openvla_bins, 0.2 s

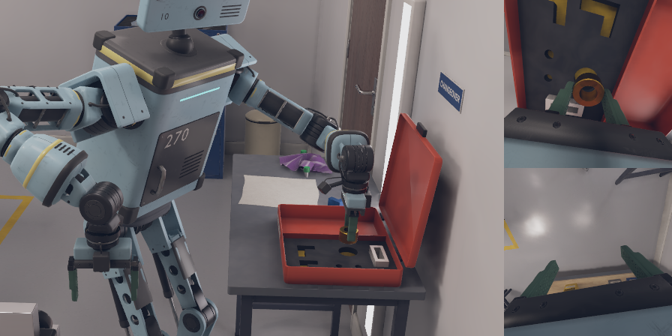R -308 263 1415, -5 93 36, 99 1 11, 110. L 261 169 1805, -4 93 37, -1 -37 93, 50. Base. Camera 887, 4 -93 -36

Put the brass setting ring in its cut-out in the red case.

128 128 128 128 128 128 255 127 132 126 128 127 128 92 128 128 128
